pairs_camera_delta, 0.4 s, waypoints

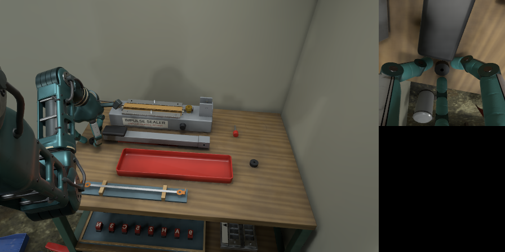R -300 38 816, -4 78 63, -34 58 -74, 33, tips 0 -25 153, 21 12 153, -21 12 152. Base. Camera 574, 4 -78 -63

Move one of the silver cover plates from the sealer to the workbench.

position x=+0 y=-7 z=-6 grip=+7 thumb thumb_x=+0 thumb_y=-3 thumb_z=+0 index index_x=+3 index_y=+2 index_z=+0 middle middle_x=-3 middle_y=+2 middle_z=+0 | base forward=+0 left=+0 turn_left=+0.0
